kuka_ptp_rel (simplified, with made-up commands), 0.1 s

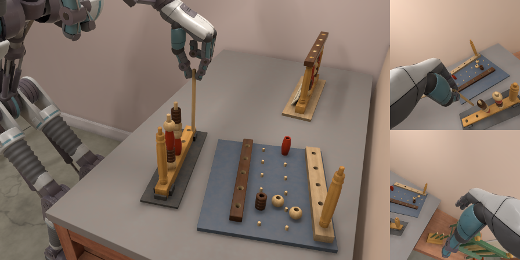R joints 129 64 -50 106 -98 107 -144, 643 -391 512, 0 0 -100, 100 0 0, 119, tips 21 -14 152, 30 130 154, 6 130 155. L joints 149 31 -103 121 74 -88 104, 654 3 269, 2 0 -100, -97 -24 -1, 0, tips 21 -45 153, 24 -70 155, 9 -55 79. Torso joints 381. Base. Camera 1012 -674 627, -38 73 -57, 89 46 0

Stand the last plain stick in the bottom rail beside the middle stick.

R: PTP_REL {A1 -0.02, A2 -0.02, A3 -0.02, A4 -0.05, A5 -0.03, A6 -0.02, A7 -0.03}
L: PTP_REL {A1 -0.48, A2 0.10, A3 -0.50, A4 1.48, A5 -0.80, A6 -0.04, A7 1.51}
